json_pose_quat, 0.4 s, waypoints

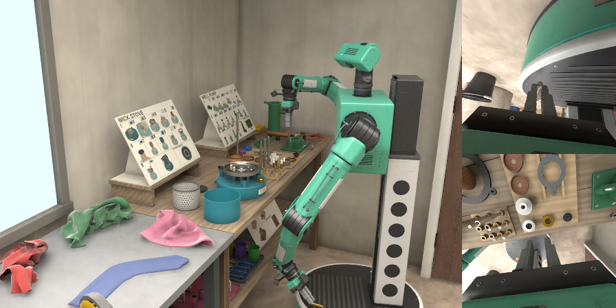R 363 -332 989, -1 1 -100, -29 -96 -1, 22. L 217 158 319, -63 24 -74, -35 -94 -1, 9. Base. Camera 256 2037 1570, 16 -94 -30, -99 -17 0
{"right": {"position": [0.363, -0.332, 0.989], "rotation": [0.004, -0.989, 0.148, 0.004], "gripper": 0.022}, "left": {"position": [0.217, 0.158, 0.319], "rotation": [0.067, -0.918, 0.163, 0.356], "gripper": 0.009}, "base": [0.000, 0.000, 0.000]}

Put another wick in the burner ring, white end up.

{"left": {"position": [0.213, 0.246, 0.434], "rotation": [0.056, -0.953, 0.135, 0.264], "gripper": 0.007}}
